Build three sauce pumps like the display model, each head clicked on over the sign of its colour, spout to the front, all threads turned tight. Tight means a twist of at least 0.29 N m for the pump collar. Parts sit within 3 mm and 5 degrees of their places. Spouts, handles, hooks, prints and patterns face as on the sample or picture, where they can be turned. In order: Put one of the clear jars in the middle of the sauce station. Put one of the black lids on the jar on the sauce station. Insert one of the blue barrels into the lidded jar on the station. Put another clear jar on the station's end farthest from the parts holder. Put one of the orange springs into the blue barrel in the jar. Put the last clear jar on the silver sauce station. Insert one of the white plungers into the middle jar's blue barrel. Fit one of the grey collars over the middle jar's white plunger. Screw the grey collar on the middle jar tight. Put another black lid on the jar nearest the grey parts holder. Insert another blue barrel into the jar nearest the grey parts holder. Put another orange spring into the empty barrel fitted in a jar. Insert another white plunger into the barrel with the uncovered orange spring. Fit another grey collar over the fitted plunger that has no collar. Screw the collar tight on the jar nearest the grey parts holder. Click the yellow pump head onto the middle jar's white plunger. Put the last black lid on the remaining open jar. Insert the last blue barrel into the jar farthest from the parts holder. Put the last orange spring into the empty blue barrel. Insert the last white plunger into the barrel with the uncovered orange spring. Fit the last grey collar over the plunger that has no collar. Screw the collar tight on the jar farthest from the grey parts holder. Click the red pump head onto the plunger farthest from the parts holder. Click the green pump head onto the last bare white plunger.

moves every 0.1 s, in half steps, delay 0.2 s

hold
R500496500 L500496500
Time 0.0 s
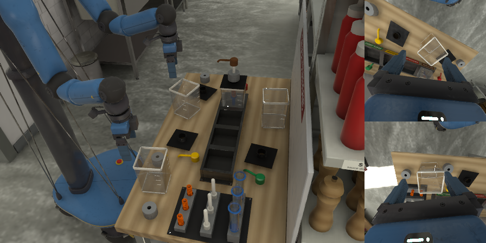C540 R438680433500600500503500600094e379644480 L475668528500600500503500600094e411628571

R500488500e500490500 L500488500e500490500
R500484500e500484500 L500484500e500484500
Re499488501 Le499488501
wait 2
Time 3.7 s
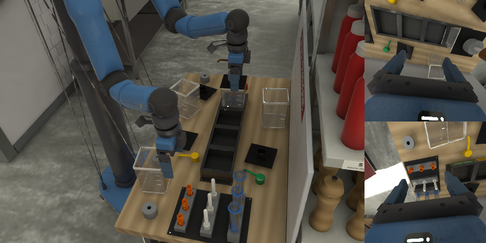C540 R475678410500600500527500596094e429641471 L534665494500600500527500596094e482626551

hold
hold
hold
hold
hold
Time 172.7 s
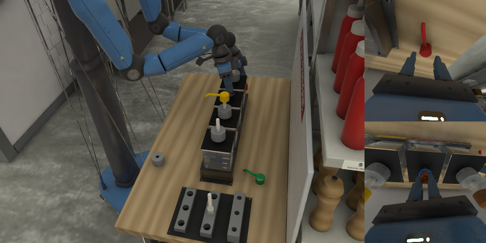C540 R529682507518598499502501600018e442640493 L555719572534594493519500598046e460643590

hold
hold
hold
hold
hold
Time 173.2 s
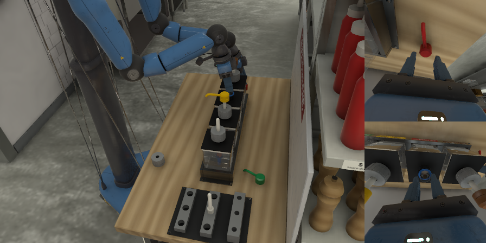C540 R529682507518598499502501600030e442640493 L555719572534594493519500598046e460643590

R500494500
R500484500
R505476490501500501500
R514472474501502501500
R523468450500506503497
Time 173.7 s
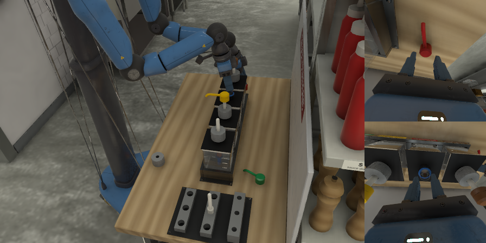C540 R529680507518598499502500600030e442640493 L555719572534594493519500598046e460643590

R530464425500512506500
R527468404500516506500
R519478389500520503500
R505488383500522500500
R490498383500524500500
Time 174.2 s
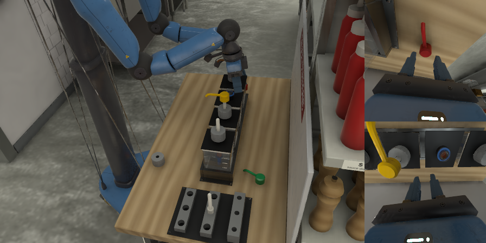C540 R536672488514599498512500599027e451637489 L556719572534594493519500598046e460643590

R477508384499528499500
R470516388497528497500
R462520392496528496500
R456524394496526496500
R452528395496526493500
